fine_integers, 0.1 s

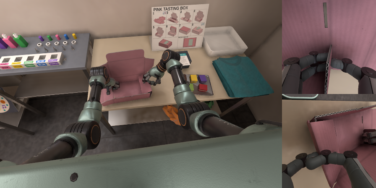R 567 -105 70, -1 49 -87, 13 86 49, 6, tips 0 -28 130, 12 -22 98, -12 13 149. L 600 120 10, 23 -12 -97, 4 99 -11, 0, tips 0 10 127, 12 -5 129, -12 -5 131. Base. Camera 113 -9 747, 49 -6 -87, -13 -99 0
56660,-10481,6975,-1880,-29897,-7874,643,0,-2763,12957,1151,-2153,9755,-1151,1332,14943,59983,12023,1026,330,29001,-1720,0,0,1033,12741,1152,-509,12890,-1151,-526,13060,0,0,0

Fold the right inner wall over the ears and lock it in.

56629,-10335,6097,-3306,-29609,-7200,0,0,-2609,12913,1152,-2147,9834,-1151,456,14759,59914,11930,57,349,29105,-1792,0,0,203,12406,1152,294,12691,-1151,272,12659,0,-5,-3
